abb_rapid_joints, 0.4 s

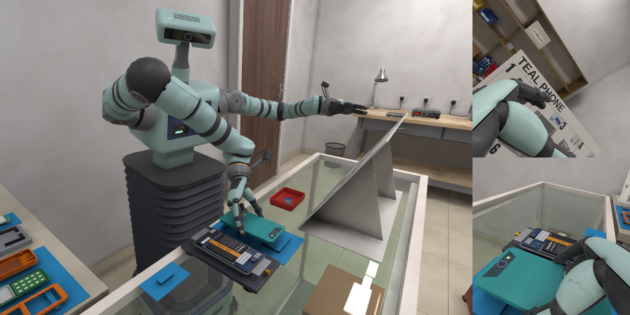R joints 118 39 -117 109 -148 103 -19, 557 -143 41, 58 8 -81, 14 -99 0, 44, tips 13 1 104, 12 80 105, 5 36 54. L joints 23 76 0 112 89 -15 103, 567 299 277, 40 -90 17, -92 -37 16, 81, tips 13 10 103, 18 -89 104, 3 -89 105. Torso joints 195. Base. Camera 889 -544 393, -65 67 -34, 71 70 2
T_ROB_R: MoveAbsJ [117.6,39.2,-117.2,108.8,-147.9,103.1,-19.0], vmax, fine, tool0;
T_ROB_R: g_MoveTo 44.0;
T_ROB_R: Set_thumb [12.8,1.4,104.4];
T_ROB_R: Set_index [12.3,79.5,105.3];
T_ROB_R: Set_middle [5.4,36.3,53.7];
T_ROB_L: MoveAbsJ [22.6,76.4,0.2,112.2,89.4,-15.0,103.2], vmax, fine, tool0;
T_ROB_L: g_MoveTo 80.6;
T_ROB_L: Set_thumb [12.7,10.3,103.3];
T_ROB_L: Set_index [17.8,-89.0,104.3];
T_ROB_L: Set_middle [3.4,-89.5,105.3];
Set_torso [194.7];
Set_base [0.0,0.0,0.0];

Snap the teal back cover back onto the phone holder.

T_ROB_R: MoveAbsJ [118.0,52.1,-121.5,112.9,-151.3,96.3,-21.8], vmax, fine, tool0;
T_ROB_R: g_MoveTo 29.2;
T_ROB_R: Set_thumb [13.1,16.0,104.3];
T_ROB_R: Set_index [13.3,64.5,106.3];
T_ROB_R: Set_middle [5.4,37.4,52.9];
T_ROB_L: MoveAbsJ [22.6,76.4,0.2,112.1,89.9,-15.0,102.7], vmax, fine, tool0;
Set_base [0.1,0.1,0.0];
